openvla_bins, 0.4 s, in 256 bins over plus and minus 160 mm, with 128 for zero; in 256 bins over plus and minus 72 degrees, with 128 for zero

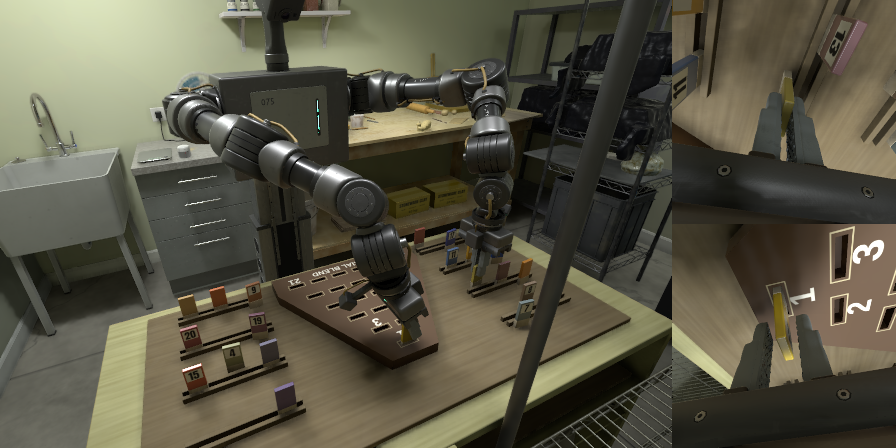R 144 198 682, 36 75 55, -40 -41 82, 23. L 344 109 855, 3 88 47, 49 39 -78, 7. Base. Camera 571, -4 -89 -46

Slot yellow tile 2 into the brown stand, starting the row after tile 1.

106 99 110 127 127 132 52 119 107 111 129 144 136 1 128 128 128
